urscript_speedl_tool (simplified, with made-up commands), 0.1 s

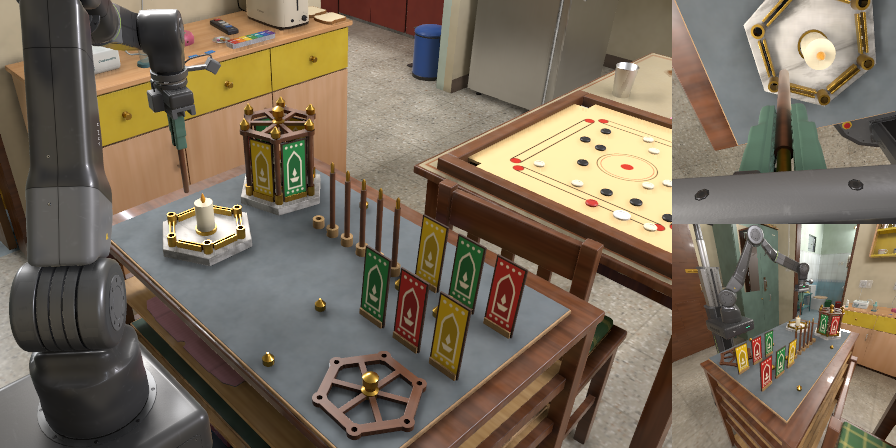R -314 601 1209, 0 100 0, 54 0 -84, 11. Base. Camera 830, 0 55 83, 100 0 0

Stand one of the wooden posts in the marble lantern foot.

speedl(in_tool([-0.094, -0.051, 0.097, 0.00, 0.00, 0.00]), a=5)
rq_move(254)
set_base([0.000, 0.000, 0.00])
